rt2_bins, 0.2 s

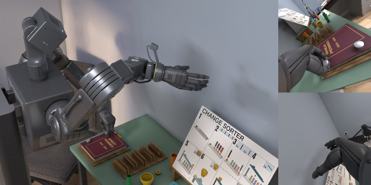R 508 -283 1395, 96 9 -27, 11 -99 5, 81, tips 13 -10 103, 18 89 104, 3 90 105, -11 90 102, -24 88 86. L 399 285 785, -1 0 -100, -29 96 1, 13, tips 12 -28 103, 20 -53 104, 5 -53 104, -8 -33 52, -18 -33 47. Base. Camera -261 -1368 2208, 38 74 -56, 89 -46 -2

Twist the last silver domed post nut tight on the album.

0 128 128 128 128 128 128 0 128 128 128 128 128 128 128 128 128 128 128 128 128 128 128 128 128 128 127 128 77 255 128 130 129 128 129 128 128 128 128 128 128 127 129 128 127 128 128 128
